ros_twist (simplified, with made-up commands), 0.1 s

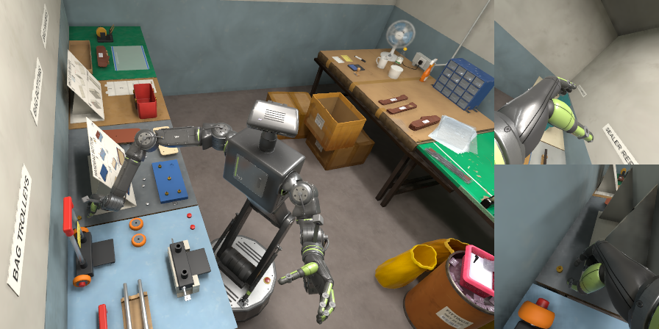R 554 -524 54, 47 -24 -85, -46 -89 0, 16, tips 15 25 125, 15 69 126, 7 43 74, -9 40 66, -21 39 60. L 472 438 591, 99 -12 8, -10 -97 -23, 96, tips 15 12 123, 21 -106 124, 4 -106 125, -13 -107 122, -28 -104 102. Base. Camera 874 463 1332, -61 -38 -70, -64 75 15

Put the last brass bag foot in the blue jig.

right_twist: {linear: {x: 0.003, y: -0.012, z: -0.042}, angular: {x: 0.00, y: -0.05, z: 0.05}}
right_gripper: {position: 0.016}
right_thumb: {thumb_x: 0.000, thumb_y: 0.000, thumb_z: 0.000}
right_index: {index_x: 0.000, index_y: 0.000, index_z: 0.000}
right_middle: {middle_x: 0.000, middle_y: 0.000, middle_z: 0.000}
right_ring: {ring_x: 0.000, ring_y: 0.000, ring_z: 0.000}
right_little: {little_x: 0.000, little_y: 0.000, little_z: 0.000}
left_twist: {linear: {x: 0.000, y: 0.000, z: 0.000}, angular: {x: 0.00, y: 0.00, z: 0.00}}
left_gripper: {position: 0.096}
left_thumb: {thumb_x: 0.000, thumb_y: 0.000, thumb_z: 0.000}
left_index: {index_x: 0.000, index_y: 0.000, index_z: 0.000}
left_middle: {middle_x: 0.000, middle_y: 0.000, middle_z: 0.000}
left_ring: {ring_x: 0.000, ring_y: 0.000, ring_z: 0.000}
left_little: {little_x: 0.000, little_y: 0.000, little_z: 0.000}
cmd_vel: {linear: {x: 0.000, y: 0.000}, angular: {z: 0.00}}
